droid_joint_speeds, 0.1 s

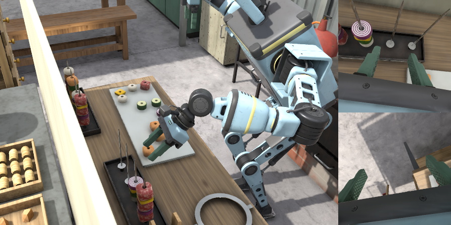R joints 152 53 -75 122 -55 110 -102, 363 -231 236, 0 0 -100, 0 100 0, 110. L joints 132 71 -88 93 -109 59 31, 658 486 137, 71 5 -70, 8 -100 1, 52. Torso joints 279. Base. Camera 770 1260 848, -17 -79 -59, -98 20 2

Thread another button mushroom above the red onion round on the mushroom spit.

[0.00, 0.00, 0.00, 0.00, 0.00, 0.00, 0.00, 0.00, -0.15, -0.24, 0.09, 0.25, -0.03, -0.07, 0.04, 0.53, 0.000, 0.000, 0.000, 0.00]
